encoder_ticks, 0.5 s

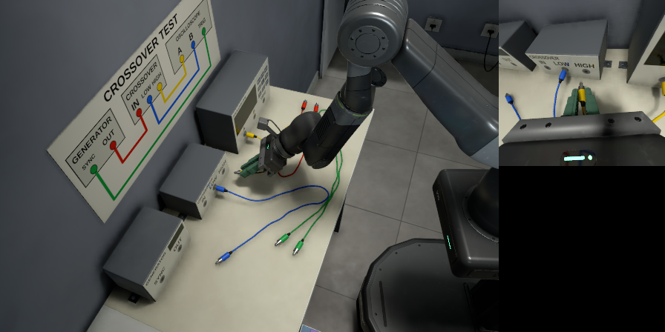R joints 15 61 99 -33 -33 -155, 665 -146 58, 77 11 -63, 1 -99 -16, 12. Torso joints 512. Camera 522 497 938, 12 -59 -80, -99 -8 -9
2214,2744,3175,1677,1670,286,12,512

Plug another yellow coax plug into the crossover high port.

2131,2751,3115,2020,1745,176,0,512
